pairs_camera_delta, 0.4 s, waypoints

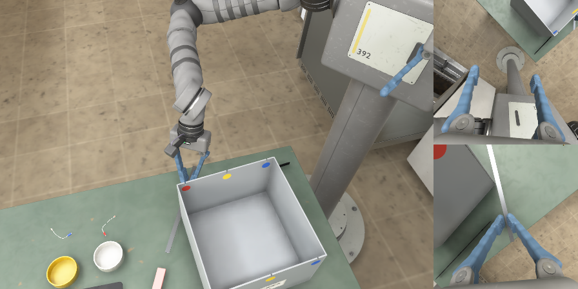R -79 96 1001, -8 81 58, -95 -23 19, 5. L 385 -70 673, -1 60 80, -75 -54 39, 124. Camera 894, 1 -60 -80

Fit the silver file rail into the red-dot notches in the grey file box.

R: position x=-13 y=+43 z=-22 rotation rx=-14.3 ry=-6.7 rz=-0.2 grip=+2 | L: position x=+0 y=+0 z=+0
